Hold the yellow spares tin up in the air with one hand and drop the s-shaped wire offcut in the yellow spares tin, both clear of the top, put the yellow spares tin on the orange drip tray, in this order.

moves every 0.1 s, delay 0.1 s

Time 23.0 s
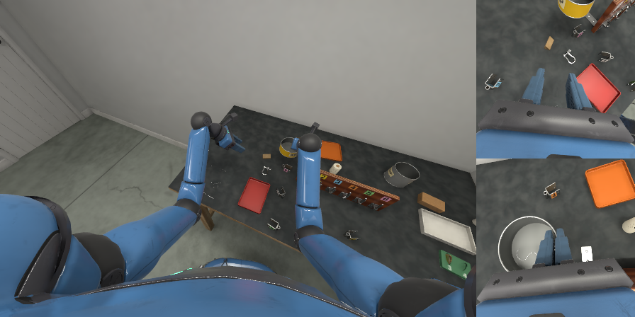C553 R579655383523578559593500463007e557646277 L503644375562576519529500404043e456641298

R556501508500510500500 L475500493500484501500
R556503507500510499500 L479500494499486501500
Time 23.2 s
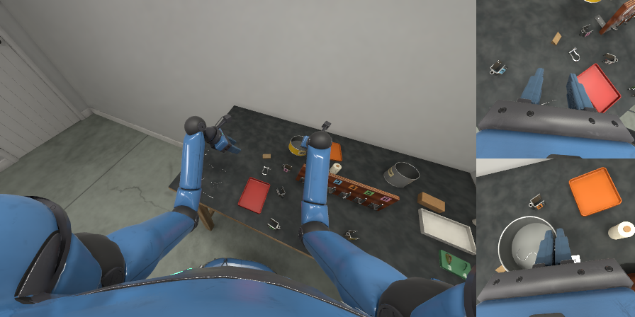C553 R592655385528577557590500456007e561644280 L497644374559576527541500409043e454644294

R555505505500510499500 L483500496499489501500
R555506504500510500500 L491500498500494500500
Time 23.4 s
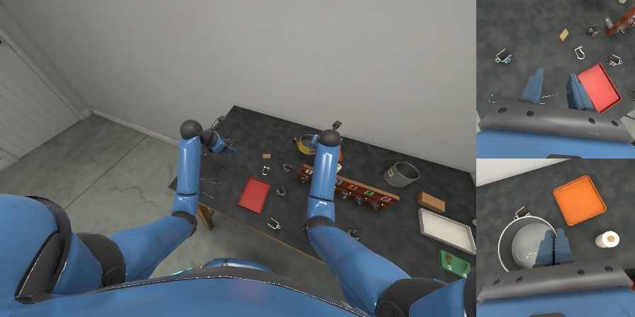C553 R604656387532577555586500450007e565642283 L492644373556576532550500414043e452646290

R555507504501510500500 L497500499500498500503
R552509503501509500500
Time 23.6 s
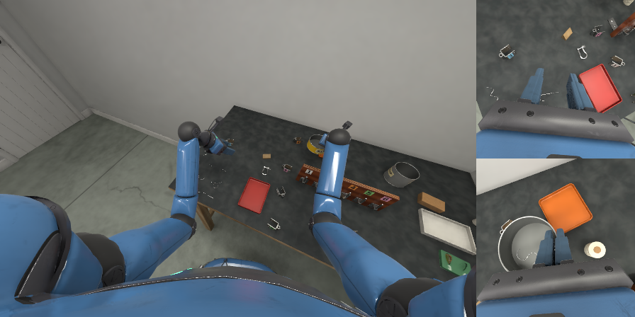C553 R616658387536578552582500443007e570640285 L491644372555576534553500415043e452647288

R547511502500508500500
R535508501500506499500
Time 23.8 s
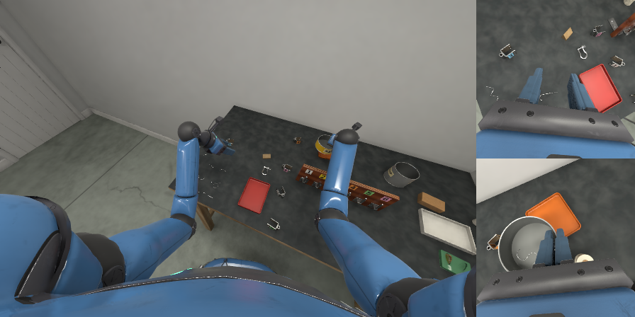C553 R627660388539577550578500438007e574637287 L491644373554577534553500415046e451647288

R522505500501504499500
R509502500
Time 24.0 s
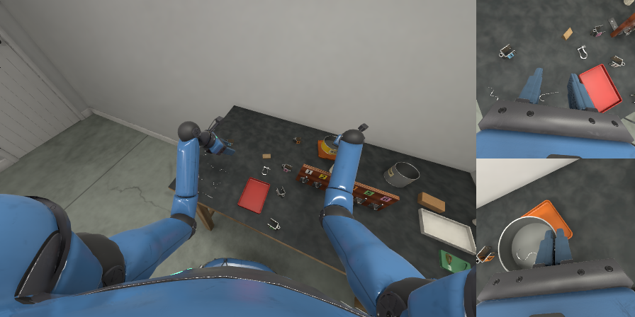C553 R634662388542577548576500435007e577635289 L491644372554577534553500415046e451647288

R502500500
hold
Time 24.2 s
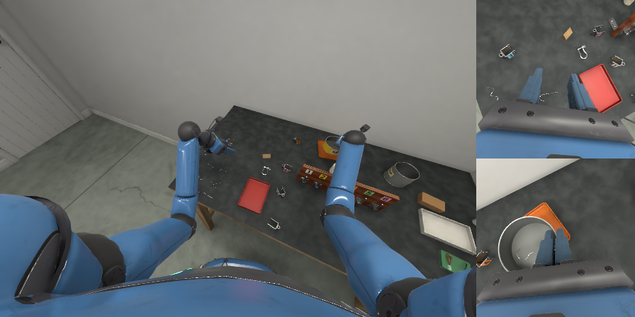C553 R636662388542577548575500434007e578635289 L491644373554577534553500415046e452647288

hold
R503504505
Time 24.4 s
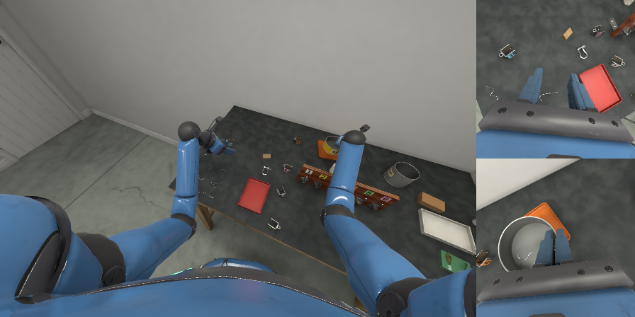C553 R636662388542577548575500434007e579635289 L491644373555577534553500415046e452647289

R507510510
R511516516
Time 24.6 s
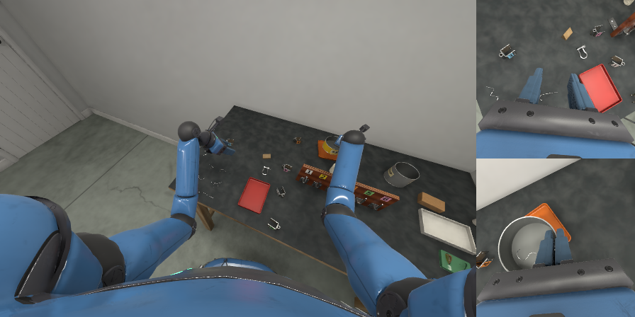C553 R637664390542577548575500434007e579634290 L491644373554577534553500415046e452647289

R513520520500500500500
R512521517
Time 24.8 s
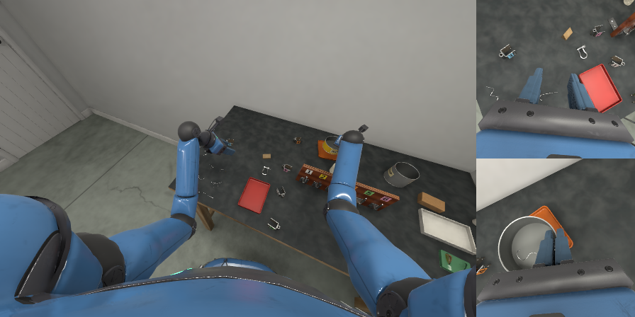C553 R640668394542577548575500434007e580631293 L491644373554577534553500415046e452647289

R508520512500500500500
R504518506
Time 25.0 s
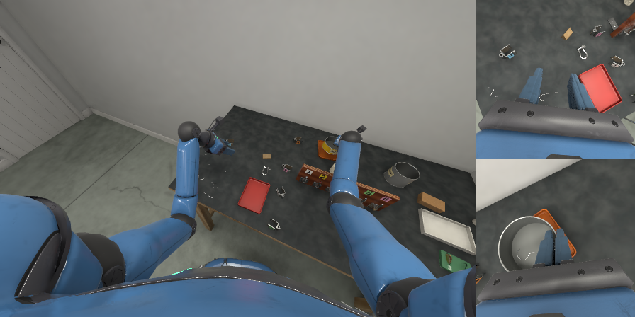C553 R642673397542577547575500434007e582627296 L491644372554577534553500415046e452647288

R501515501
R500511500
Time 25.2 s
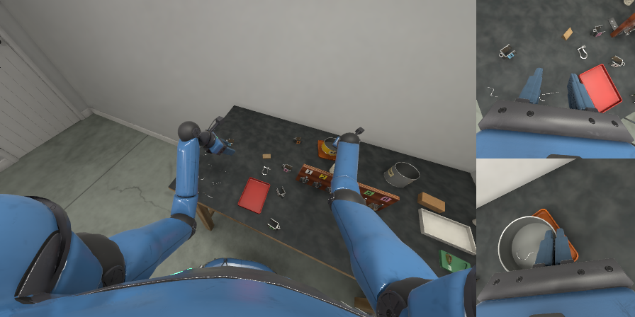C553 R643677398542577547575500434007e584625298 L491644372554577534553500415046e452647288

R499508500
R499505500
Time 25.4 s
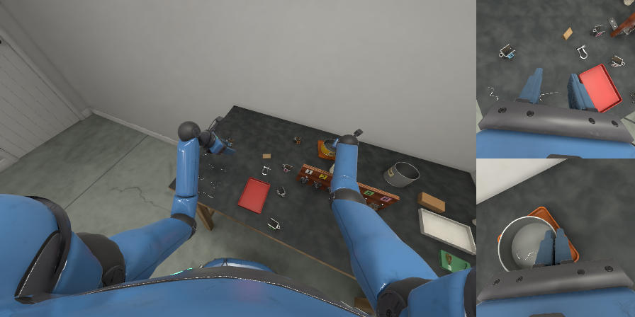C553 R643679398542577548575500434007e584624299 L491644373554577534553500415046e452647289

hold
hold
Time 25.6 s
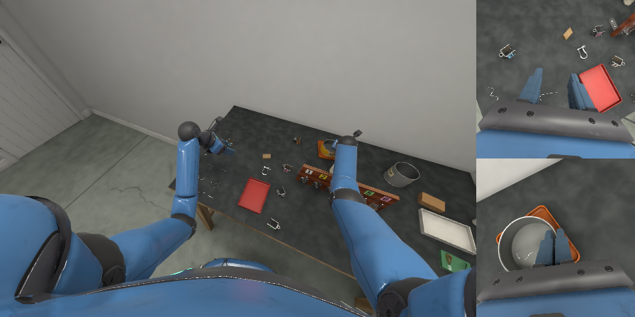C553 R643680398542577548575500434007e584624299 L491644373554577534553500415046e452647288

hold
R500499499
R500499499500500500521
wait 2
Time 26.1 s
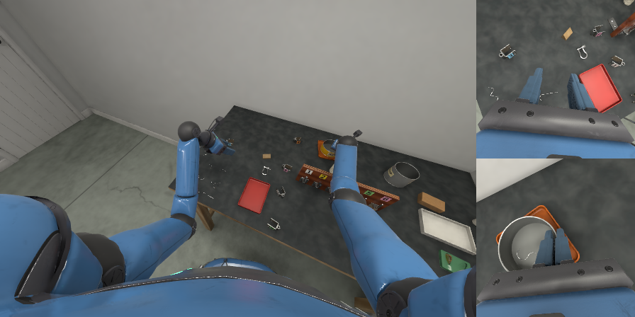C553 R643680398542577548575500434007e584624299 L491644373554577534553500415046e452647289

hold
hold
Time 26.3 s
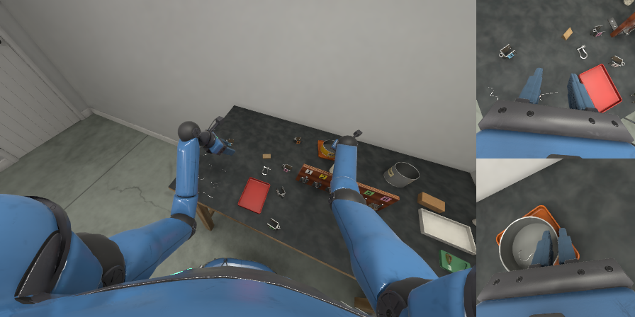C553 R643680398542577548575500434022e584624298 L491644373554577534553500415046e452647288

hold
R500499500
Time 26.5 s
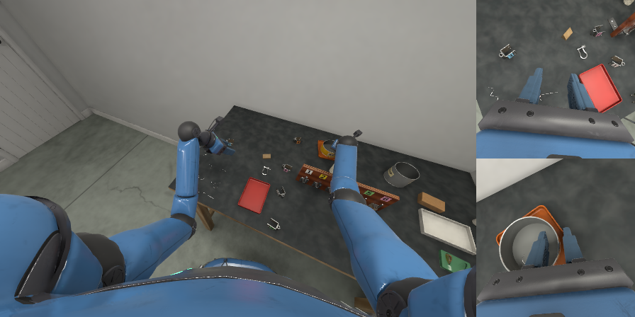C553 R643680398542577548575500434028e584624299 L491644373554577534553500415046e452647289

R499492499
R497483497
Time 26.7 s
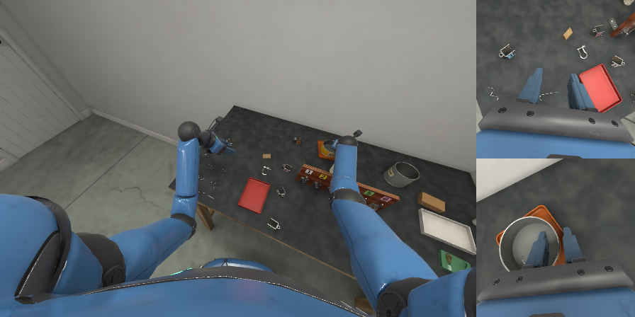C553 R643680398542577548575500434028e584624299 L491644373554577534553500415046e452647289

R495472494
R493463489500500500513
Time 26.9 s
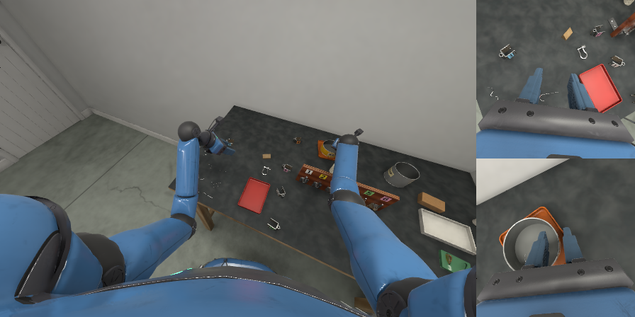C553 R642676397542577548575500434028e583626297 L491644373554577534553500415046e452647288

R489461480
R486463473500500500523
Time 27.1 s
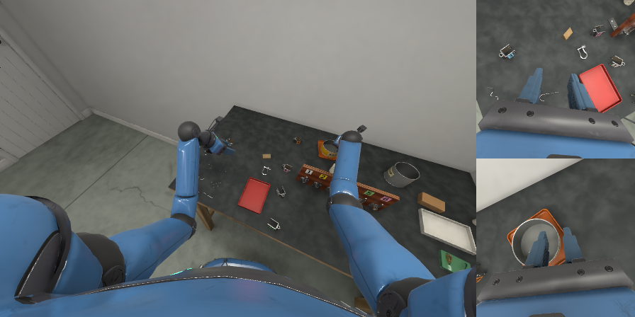C553 R641668395542577548575500434028e582628295 L491644373554577534553500415046e452647288

R486467472
R488471475499500500526
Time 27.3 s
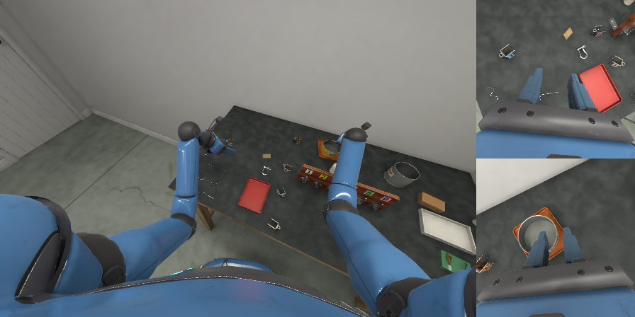C553 R638660389542577548575500434029e580633291 L491644373555577534553500415046e452647288

R491478481
R495486488
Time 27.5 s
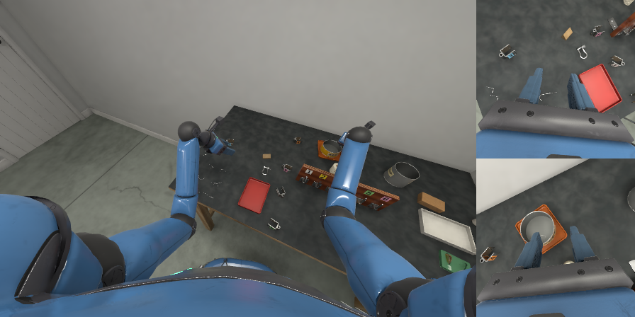C553 R635654384542577548575500434055e578636288 L491644373555577534553500415046e452647289

R498494494
hold
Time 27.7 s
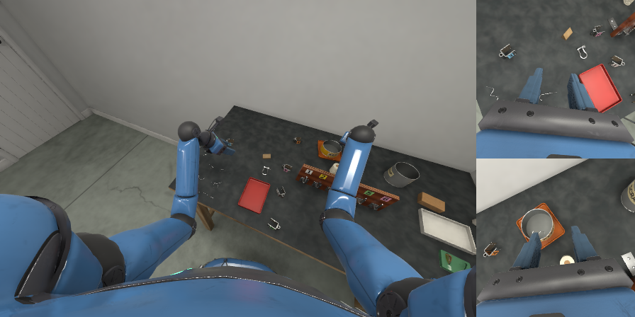C553 R633650381542577547575499434055e578637287 L491644373555577534553500415046e452647289

hold
hold
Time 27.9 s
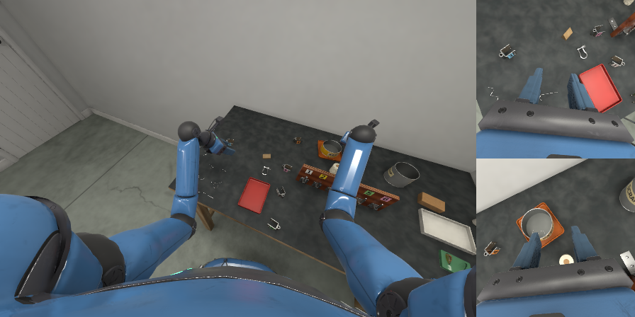C553 R633650380542577547575499434055e578637286 L491644373554577534553500415046e452647289

hold
hold
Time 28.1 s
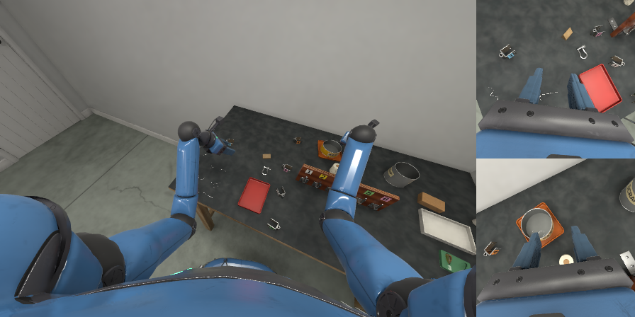C553 R633650381542577547575499434055e578637286 L491644373554577534553500415046e452647288

hold
hold
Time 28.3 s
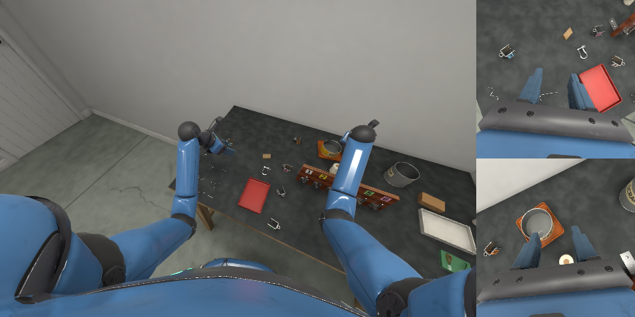C553 R633650381542577547575499434055e578637287 L491644373554577534553500415046e452647289

hold
hold
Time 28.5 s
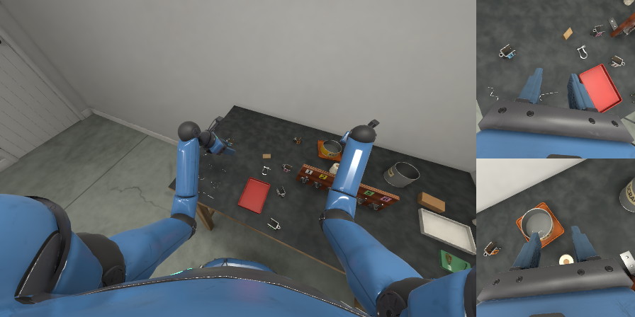C553 R633650381542577547575499434055e578637287 L491644373554577534553500415046e452647289

done
